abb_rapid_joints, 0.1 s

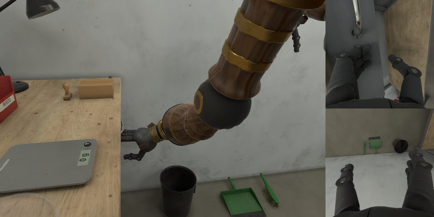R joints 53 0 62 0 -114 -90, 699 -237 454, 0 0 -100, 0 100 0, 126, tips 0 -75 145, 23 74 147, 0 74 147, -23 74 147. L joints 18 3 41 -64 -56 107, 557 448 107, 29 78 -56, -19 -52 -83, 41, tips 0 30 144, 23 -28 146, 0 -28 147, -23 -28 147. Torso joints 916. Camera -113 424 585, 89 -17 -42, -18 -98 2
T_ROB_R: MoveAbsJ [52.7,0.0,61.5,0.0,-114.2,-90.0], vmax, fine, tool0;
T_ROB_R: g_MoveTo 126.1;
T_ROB_R: Set_thumb [0.0,-75.3,145.1];
T_ROB_R: Set_index [23.0,73.6,146.7];
T_ROB_R: Set_middle [0.0,73.6,146.7];
T_ROB_R: Set_ring [-23.0,73.6,146.7];
T_ROB_L: MoveAbsJ [18.4,2.7,40.8,-64.5,-55.9,106.8], vmax, fine, tool0;
T_ROB_L: g_MoveTo 40.8;
T_ROB_L: Set_thumb [0.0,30.4,144.4];
T_ROB_L: Set_index [23.0,-28.3,146.5];
T_ROB_L: Set_middle [0.0,-28.1,146.5];
T_ROB_L: Set_ring [-23.0,-28.5,146.7];
Set_torso [916.4];

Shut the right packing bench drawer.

T_ROB_R: MoveAbsJ [52.7,0.0,61.5,-0.1,-114.2,-90.0], vmax, fine, tool0;
T_ROB_L: MoveAbsJ [18.4,3.5,40.8,-63.9,-55.2,106.5], vmax, fine, tool0;
T_ROB_L: g_MoveTo 40.9;
T_ROB_L: Set_thumb [0.0,30.5,144.7];
T_ROB_L: Set_index [23.0,-28.5,146.5];
T_ROB_L: Set_middle [0.0,-27.5,146.5];
T_ROB_L: Set_ring [-23.0,-37.4,148.4];
